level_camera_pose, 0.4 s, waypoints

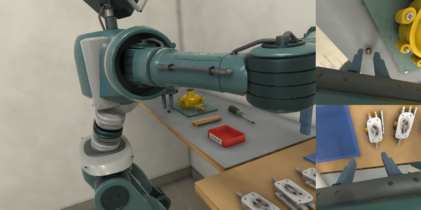R 366 249 503, 0 100 0, -90 0 -44, 60. L 17 343 1098, 0 100 -1, 91 -1 -41, 26. Base. Camera 380, -3 29 96, 99 11 0
R592562376500600500410500456060 L504586525500600499591499459026 B500500500

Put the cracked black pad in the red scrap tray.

L504590524500600499591499459026
